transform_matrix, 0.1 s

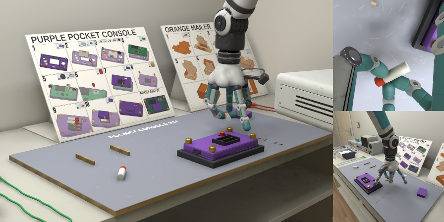R 512 84 60, 0 0 -100, 37 93 0, 11, tips 0 -15 132, 98 -32 141, 7 11 133, -7 11 132, -96 -31 142. Base. Camera -617 859 424, 86 -45 -25, -46 -89 2
matrix: -0.930 0.367 0.000 0.512 0.367 0.930 0.003 0.084 0.001 0.003 -1.000 0.060; gripper: 0.011; thumb: 0.000 -0.015 0.132; index: 0.098 -0.032 0.141; middle: 0.007 0.011 0.133; ring: -0.007 0.011 0.132; little: -0.096 -0.031 0.142
base: 0.000 0.000 0.000

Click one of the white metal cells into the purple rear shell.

matrix: -0.798 0.602 0.000 0.469 0.602 0.798 0.002 0.108 0.001 0.002 -1.000 0.079; gripper: 0.000; thumb: 0.000 -0.010 0.129; index: 0.100 -0.033 0.140; middle: 0.006 0.008 0.130; ring: -0.007 0.009 0.130; little: -0.090 -0.029 0.145
